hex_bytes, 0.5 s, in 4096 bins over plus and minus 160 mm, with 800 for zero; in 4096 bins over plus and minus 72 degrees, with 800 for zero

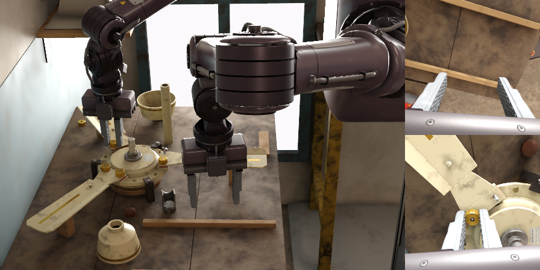R -231 783 1328, 0 100 0, 99 0 -16, 18. L 0 719 1001, 0 100 1, 99 0 12, 67. Base. Camera 861, -2 50 86, 100 3 0

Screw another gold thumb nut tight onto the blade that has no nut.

8058018028017FF71BBD4800800800800800800637800800800
